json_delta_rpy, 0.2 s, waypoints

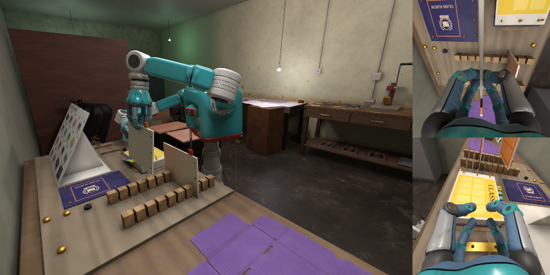R 472 98 105, -26 89 -37, 85 3 -52, 29, tips 0 -20 123, 20 0 123, 0 22 123, -21 0 123. L 444 424 240, 13 5 -99, -41 -91 -10, 3, tips 0 9 122, 8 0 122, 0 -8 123, -10 0 122. Base. Camera 452 1148 410, -32 -90 -30, -94 34 -1

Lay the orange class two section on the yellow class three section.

{"right": {"position": {"x": 3.1, "y": 1.6, "z": 17.6}, "rotation": {"roll": 9.9, "pitch": -13.8, "yaw": 1.8}, "grip": 0.22, "thumb": {"thumb_x": 0.0, "thumb_y": -0.2, "thumb_z": -0.2}, "index": {"index_x": 0.7, "index_y": 0.0, "index_z": -0.5}, "middle": {"middle_x": 0.0, "middle_y": -0.9, "middle_z": 0.8}, "ring": {"ring_x": -0.6, "ring_y": 0.0, "ring_z": -0.3}}, "left": {"position": {"x": -10.4, "y": -54.6, "z": 0.5}, "rotation": {"roll": -1.1, "pitch": 2.5, "yaw": 0.0}, "grip": 0.00, "thumb": {"thumb_x": 0.0, "thumb_y": -23.7, "thumb_z": -18.2}, "index": {"index_x": -32.0, "index_y": 0.0, "index_z": -29.4}, "middle": {"middle_x": 0.0, "middle_y": 34.0, "middle_z": -29.7}, "ring": {"ring_x": 32.3, "ring_y": 0.0, "ring_z": -27.5}}}
